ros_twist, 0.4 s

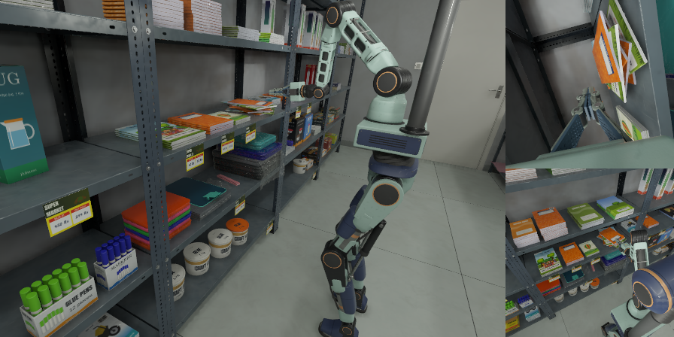R 637 -235 1078, 99 -8 -13, -13 1 -99, 0. Base. Camera -66 1200 1263, 45 -81 -38, -86 -51 5

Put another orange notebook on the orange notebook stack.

twist: {linear: {x: 0.002, y: -0.084, z: 0.033}, angular: {x: -0.01, y: 0.02, z: -0.04}}
gripper: {position: 0.000}
cmd_vel: {linear: {x: 0.000, y: 0.000}, angular: {z: 0.000}}
